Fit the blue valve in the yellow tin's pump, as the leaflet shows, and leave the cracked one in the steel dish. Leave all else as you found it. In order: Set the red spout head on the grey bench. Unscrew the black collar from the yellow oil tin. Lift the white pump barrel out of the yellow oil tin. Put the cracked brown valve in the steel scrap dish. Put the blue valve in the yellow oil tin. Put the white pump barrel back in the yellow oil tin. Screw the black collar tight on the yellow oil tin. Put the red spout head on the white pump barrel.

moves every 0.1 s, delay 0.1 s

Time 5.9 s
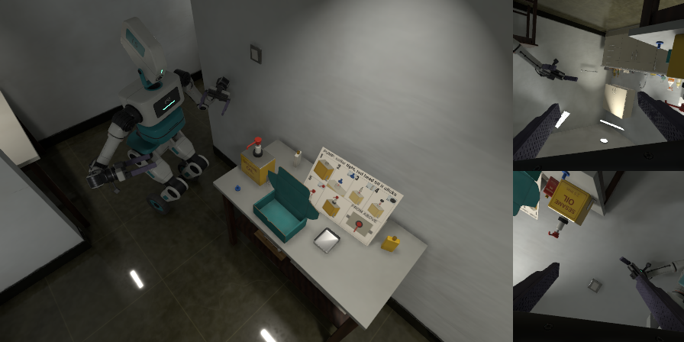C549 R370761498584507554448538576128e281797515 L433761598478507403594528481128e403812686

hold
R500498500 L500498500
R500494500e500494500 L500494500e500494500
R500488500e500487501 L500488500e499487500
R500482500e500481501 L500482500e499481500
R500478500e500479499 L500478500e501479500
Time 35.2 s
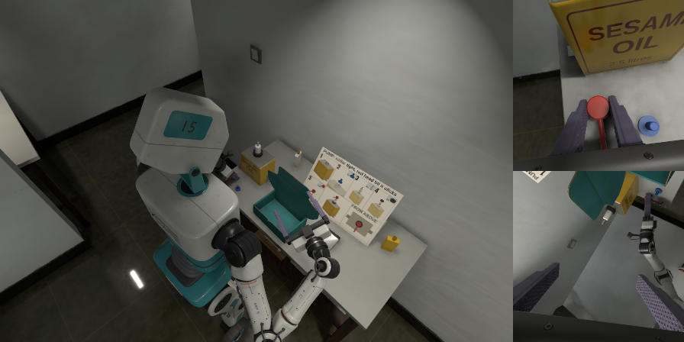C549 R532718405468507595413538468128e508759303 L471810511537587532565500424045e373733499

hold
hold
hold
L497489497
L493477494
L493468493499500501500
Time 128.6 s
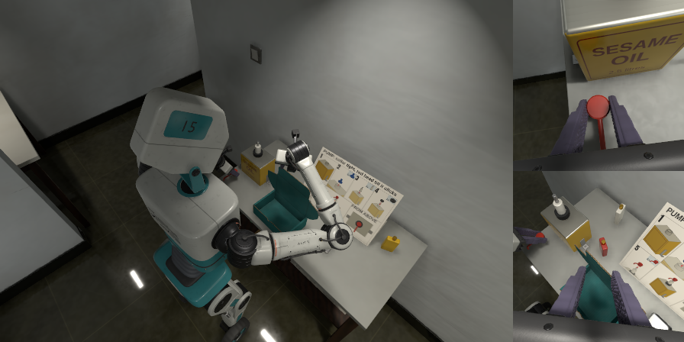C549 R534725454500586550598509484042e564710366 L471799510538587533566500425034e375720504

L501457501
L501452501
L501450501500499500500
L502450501
L502449501
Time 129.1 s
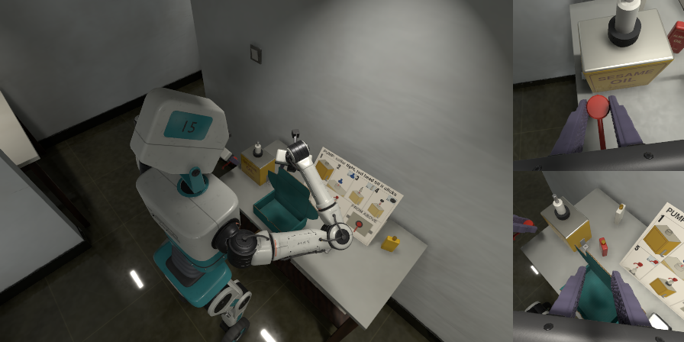C549 R534725454500586550598509484042e564710366 L471774510538586533567500426034e373711505

L502449501
L502450500500499500500
L504452501
Re500501500 L512460504500499501500e518484507
L522471506
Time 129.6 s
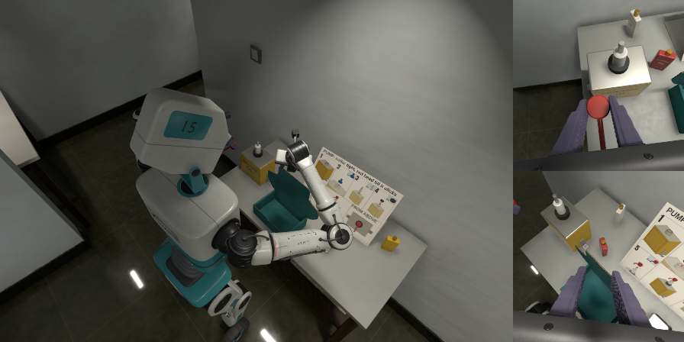C549 R534725454500586550598509484042e564710366 L473747511537586534568500426034e375703507

L534484509500499500500
L543493512
L546498514
L545500513501499499500
L536500510
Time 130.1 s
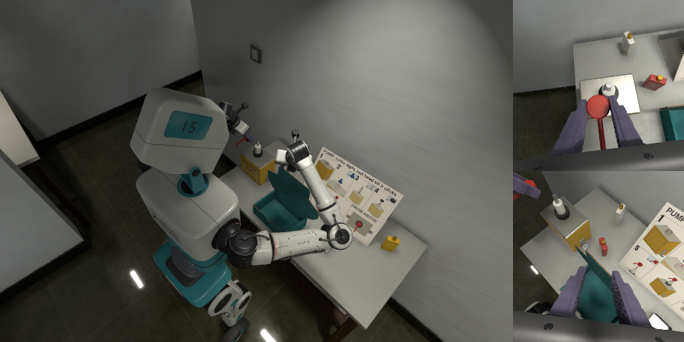C549 R534725454500586550598509484042e564710367 L493741516536587534569500427034e396699511

L525500507
L513500504
hold
hold
hold
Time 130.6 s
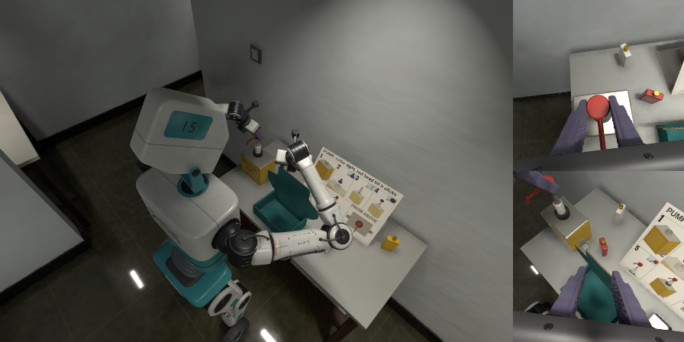C549 R534725454500586550598509484042e564710366 L503741519536586535569500428034e407699511

L500508501
L500515501
L500515501
L500512500
L500510499
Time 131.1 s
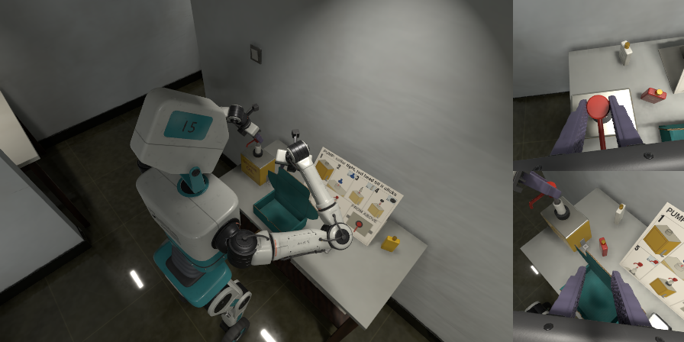C549 R534725454500586550598509484042e564710366 L503746519536586535569500428034e406701511

L500510500
L499511500
L499513499
L499515499
L499517499
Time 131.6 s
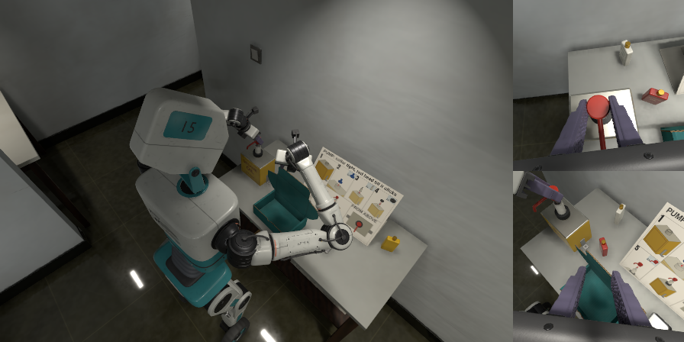C549 R533725453500586550598509484042e564710366 L503749519538585536569500428034e405703511

L499516499
hold
hold
L499510499
L499506499
L499502499
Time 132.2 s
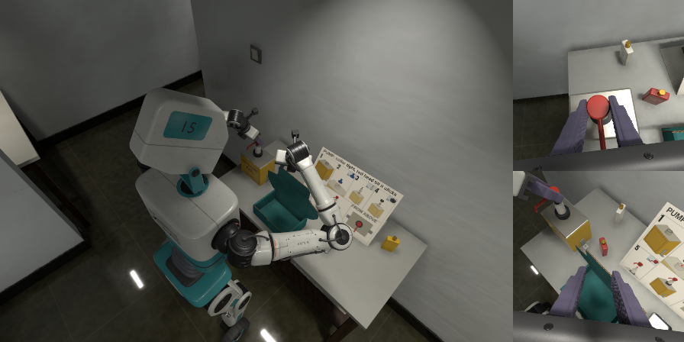C549 R534725453500586550598509484042e564710366 L503750519538585536569500428034e405703511

L499499499
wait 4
L500498500
hold
hold
L499498500500500500530
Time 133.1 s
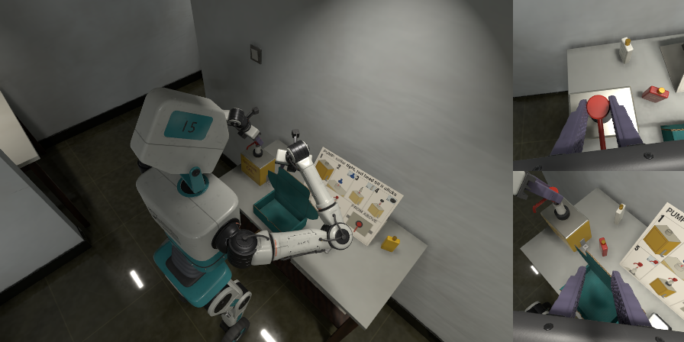C549 R534725454500586550598509484042e564710366 L503750519536587534569500428034e406703511

hold
hold
hold
hold
hold
hold
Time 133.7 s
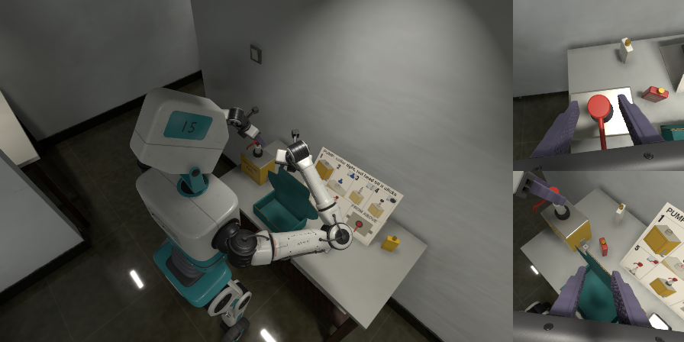C549 R534725454500586550598509484042e564710366 L503749519536587534569500428064e405703511

hold
L499495498
L496485495
L493476492
L489472490
L484471486
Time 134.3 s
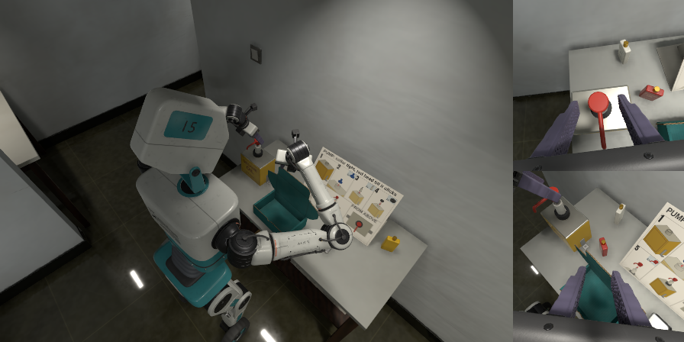C549 R534725454500586550598509484042e564710366 L500742517536587535569500428064e405700511

L476474479
L471476474
L468478472
L470481474
L475484478e487489498
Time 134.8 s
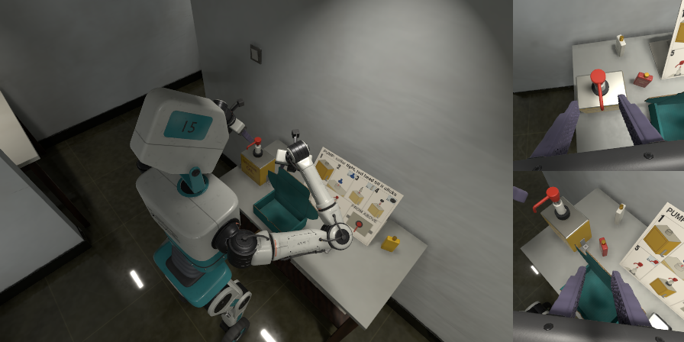C549 R534725454500586550598510484042e564710366 L486728504537586535569500428064e397694511

L484490485e492490498
L493496494
hold
hold
hold
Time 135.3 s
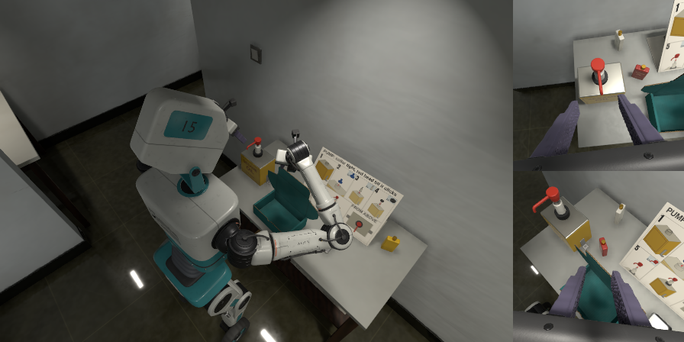C549 R534725454500586550598509484042e564710366 L480725499536587535569500428064e393690510

hold
hold
hold
L500501499
hold
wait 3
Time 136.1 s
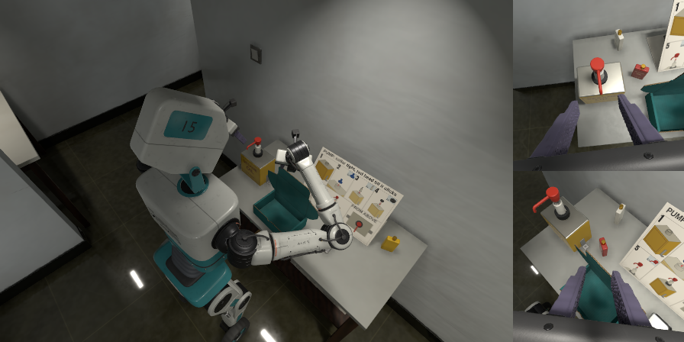C549 R534725454500586550598509484042e564710366 L480725499536587534569500428064e393691510

hold
hold
hold
hold
hold
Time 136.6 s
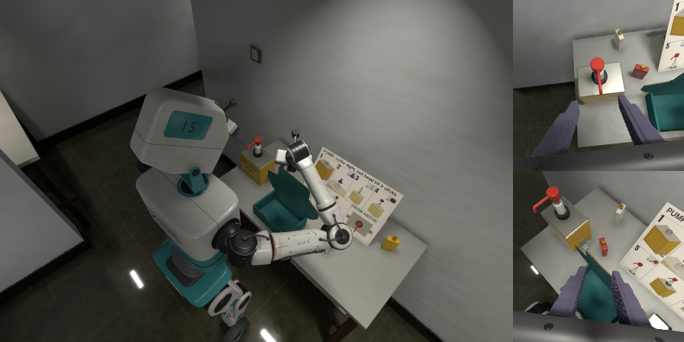C549 R534725454500586550598509484042e564710366 L480725499536587534569500428064e393691510

done
